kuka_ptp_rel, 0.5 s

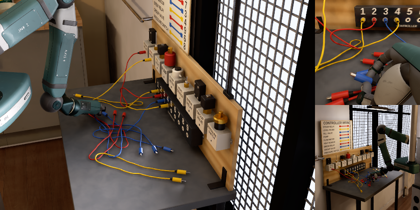R joints -52 58 141 -74 55, 289 348 23, -10 66 -74, 98 19 4, 0, tips 17 37 105, 18 57 107, 7 45 63. Torso joints 732. Base. Camera 722 -908 808, -12 86 -50, 99 14 0

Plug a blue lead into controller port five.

PTP_REL {A1 2.98, A2 -4.90, A3 -0.16, A4 8.58, A5 5.99}
